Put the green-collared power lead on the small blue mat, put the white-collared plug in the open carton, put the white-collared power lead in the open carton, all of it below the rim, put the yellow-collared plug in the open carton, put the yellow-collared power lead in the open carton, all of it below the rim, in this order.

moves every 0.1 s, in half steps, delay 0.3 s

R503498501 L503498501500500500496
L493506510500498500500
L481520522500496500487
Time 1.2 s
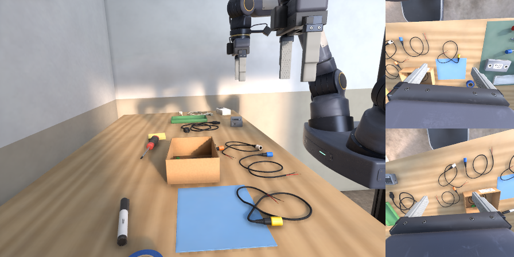C514 R543508454500600500491500400110e610440493 L547504359500600500491500400110e625439362

L467536537500492500500
L456546549500488500490
L449554557500484500500
L445558561500482500489
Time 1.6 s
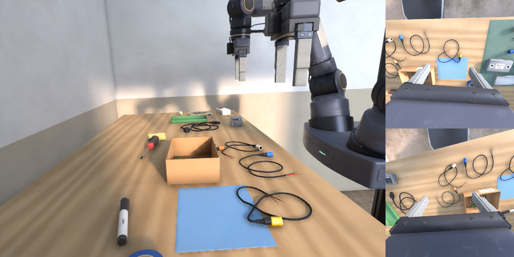C514 R543508454500600500491500400110e610440493 L543509363500600500494500400097e621439362

L444560564499482503500
L443560562499480503488
L442560564501480502500
L443560562501480502490
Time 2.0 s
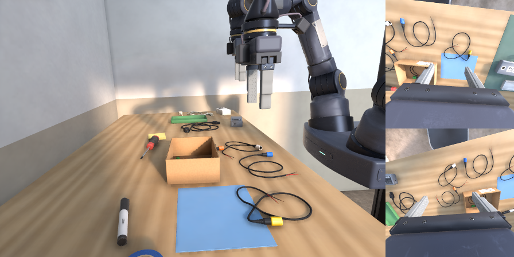C514 R542508454500600500491500400110e610440493 L531521375501600500506500400076e606442364

L443560562501480502500
L443560562500482500491
L444560559500482500500
L445558558501484502496
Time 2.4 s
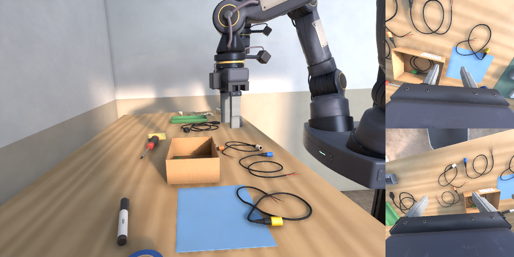C514 R543508454500600500491500400110e610440493 L518534388500600500521500402054e590448370

L455548550501486502500
L463540544501490502500
L475526527499494503500
hold
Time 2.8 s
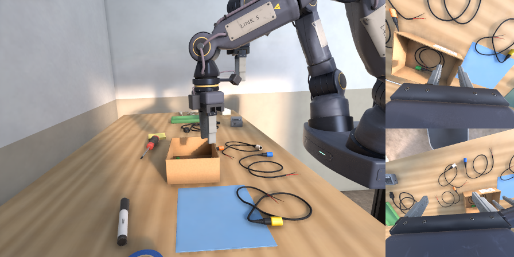C514 R543508454500600500491500400110e610440493 L507547400501600500533500405040e576457379

hold
hold
L503498501
hold
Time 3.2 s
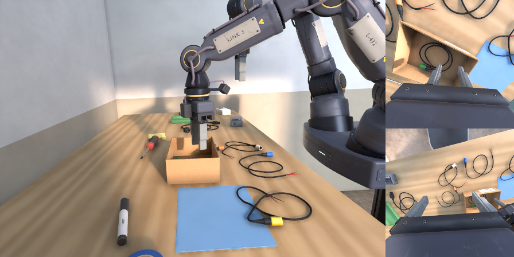C514 R543508455500600500491500400110e610440493 L503550403500600500535500406040e572460382

hold
L503496501
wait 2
L503502501500500500497
L503524501
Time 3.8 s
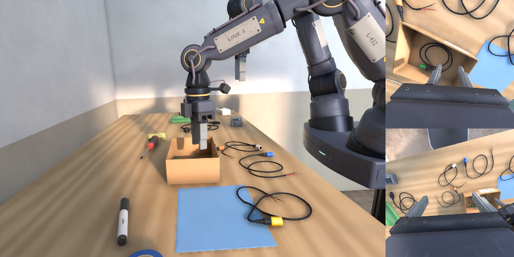C514 R543508455500600500491500400110e610440493 L503550403500600500535500406040e572460382

L502548499
L501560497500500500496
L501560497
L504554498
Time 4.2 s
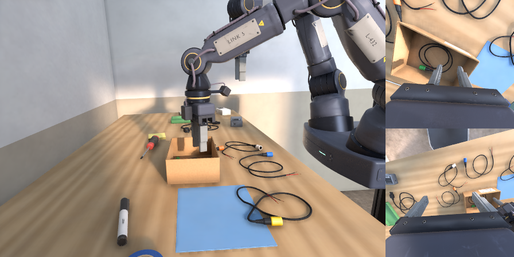C514 R543508455500600500491500400110e610440493 L503555403500600500535500406037e571462382

L503542501
L503530501
L501520502
L503512501
